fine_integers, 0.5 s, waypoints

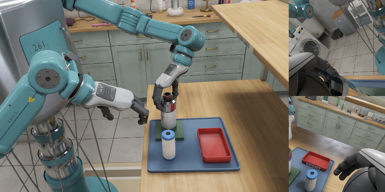R 421 -167 1035, -3 41 -91, 99 10 1, 64, tips 15 7 125, 21 86 126, 4 87 125. L 484 56 941, 0 1 -100, 59 81 1, 51, tips 15 -14 124, 21 -80 125, 4 -81 125. Base. Camera 621 -611 1378, -26 82 -51, 96 26 -9
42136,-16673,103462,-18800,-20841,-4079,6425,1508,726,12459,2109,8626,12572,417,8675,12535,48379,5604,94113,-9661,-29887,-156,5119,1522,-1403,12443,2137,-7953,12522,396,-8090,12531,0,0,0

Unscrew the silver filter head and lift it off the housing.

42116,-16635,103462,-18804,-20844,-4073,6480,1523,688,12459,2106,8600,12547,416,8638,12536,48390,5464,94100,7398,-30585,-125,3522,1716,-3608,12035,2109,-6531,12314,464,-6892,12284,-18,6,-1
